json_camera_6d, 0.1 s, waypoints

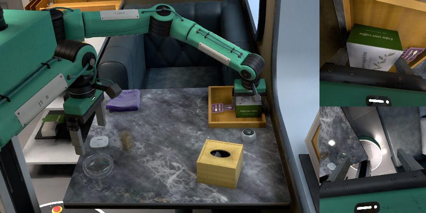R -167 69 1032, 8 84 53, -31 53 -79, 110. L 342 -11 1642, 10 61 78, -99 1 12, 94. Camera 1683, -8 -84 -53
{"right": {"position": [-0.167, 0.069, 1.032], "rotation": [0.949, 0.102, -0.299, -0.307, 0.525, -0.794], "gripper": 0.110}, "left": {"position": [0.342, -0.011, 1.642], "rotation": [-0.064, 0.791, -0.608, -0.993, 0.012, 0.121], "gripper": 0.094}}

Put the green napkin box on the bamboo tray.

{"right": {"position": [-0.167, 0.069, 1.032], "rotation": [0.949, 0.103, -0.299, -0.307, 0.524, -0.794], "gripper": 0.110}, "left": {"position": [0.341, -0.009, 1.643], "rotation": [-0.068, 0.792, -0.607, -0.992, 0.012, 0.127], "gripper": 0.102}}
